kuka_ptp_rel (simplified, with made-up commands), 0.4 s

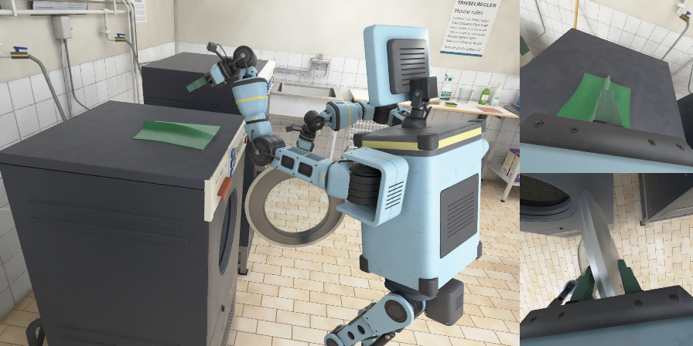R joints 120 14 -107 83 -80 63 -161, 544 5 1022, 16 22 -96, 75 -66 -2, 40. L joints 101 14 -6 72 -29 -106 -158, 622 474 1371, 51 68 -52, 80 -60 1, 0. Torso joints 475. Camera -442 1031 1641, 69 -58 -44, -61 -79 8

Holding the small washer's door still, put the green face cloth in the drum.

R: GRIP(0.1)
L: PTP_REL {A1 -1.01, A2 0.94, A3 4.17, A4 -8.59, A5 3.61, A6 1.03, A7 2.09}
L: GRIP(57.6)
